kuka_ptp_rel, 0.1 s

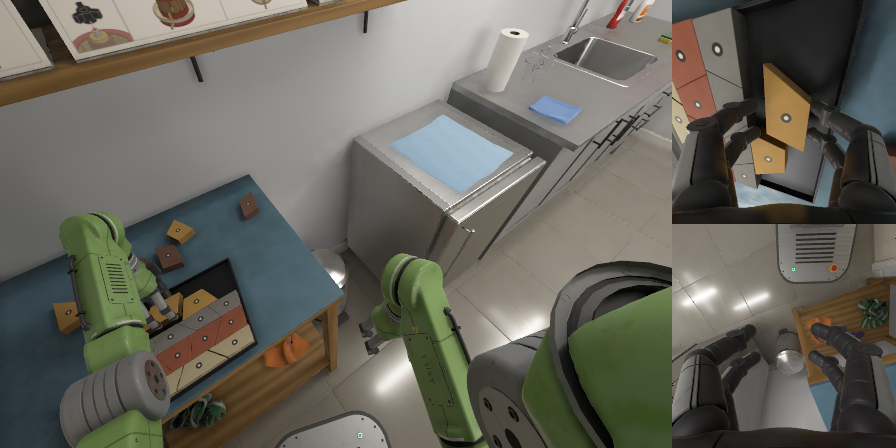R joints -2 -62 65 110 118 150 31, 275 -189 65, 0 0 -100, 0 100 0, 60, tips 18 -38 146, 18 38 147, -18 38 147, -18 -38 147. L joints 15 1 63 36 121 147 -55, 492 304 37, -21 -8 -98, 92 33 -22, 57, tips 19 37 147, 18 -37 147, -18 -37 147, -18 37 147. Torso joints 788. Base. Camera 107 -20 728, 59 -17 -79, -28 -96 0

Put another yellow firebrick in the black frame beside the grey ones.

R: PTP_REL {A1 -0.03, A2 0.04, A3 0.04, A4 -0.08, A5 -0.03, A6 0.03, A7 0.01}
R: GRIP(59.6)
L: PTP_REL {A1 -0.05, A2 -1.96, A3 1.61, A4 0.46, A5 -0.54, A6 0.73, A7 -0.52}
